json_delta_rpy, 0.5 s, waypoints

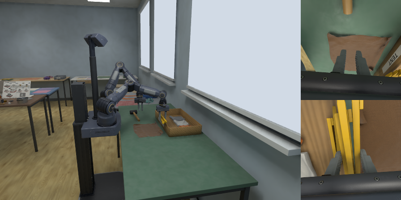R 552 -73 114, 1 0 -100, -100 2 -1, 38. L 382 136 140, 0 -39 -92, 100 1 0, 20. Base. Camera 144 -1588 688, 19 95 -25, 98 -19 0

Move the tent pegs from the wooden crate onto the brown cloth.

{"right": {"position": {"x": -119.7, "y": 8.0, "z": -49.9}, "rotation": {"roll": -0.1, "pitch": 0.5, "yaw": 1.1}, "grip": 0.29}, "left": {"position": {"x": 0.0, "y": -0.1, "z": -0.2}}, "base": {"forward": 0.0, "left": 0.1, "turn_left": 0.0}}
